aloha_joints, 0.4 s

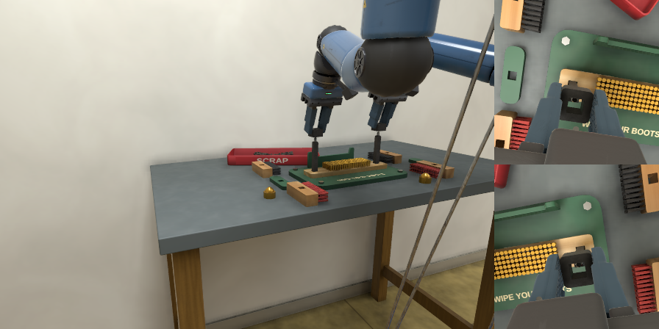R joints -18 -3 112 -6 -90 17, 472 -116 970, 34 -1 -94, -1 -100 0, 31. L joints -20 -2 110 -6 -90 18, 475 98 970, 34 -1 -94, -2 -100 0, 31. Torso joints 812. Base. Camera -252 552 1083, 92 -32 -25, -34 -94 -3
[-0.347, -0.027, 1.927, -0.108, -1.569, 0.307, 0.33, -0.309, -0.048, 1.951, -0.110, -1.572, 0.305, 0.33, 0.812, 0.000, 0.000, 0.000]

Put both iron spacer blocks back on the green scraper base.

[-0.349, -0.037, 1.866, -0.109, -1.501, 0.317, 0.21, -0.309, -0.059, 1.892, -0.110, -1.503, 0.313, 0.20, 0.812, 0.000, 0.000, 0.000]
